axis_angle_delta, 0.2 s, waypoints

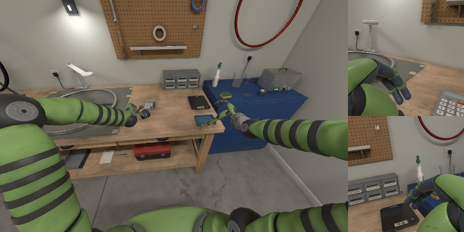R 546 -290 1082, 61 43 -67, 76 -54 35, 118, tips 15 -28 141, 23 110 144, 6 110 144. L 741 179 978, 63 -27 -73, -66 -68 -32, 75, tips 15 4 144, 23 -85 144, 6 -85 144. Camera 55 -9 1515, 75 -8 -66, -10 -99 0

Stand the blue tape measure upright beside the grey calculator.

right position: 0.0 0.0 0.0
left position: 2.6 -0.7 -2.2; rotation: 0.18 0.00 -0.98 0.1; gripper: 7.1; thumb: 0.0 -0.1 0.0; index: 0.0 0.1 0.0; middle: 0.0 0.1 0.0
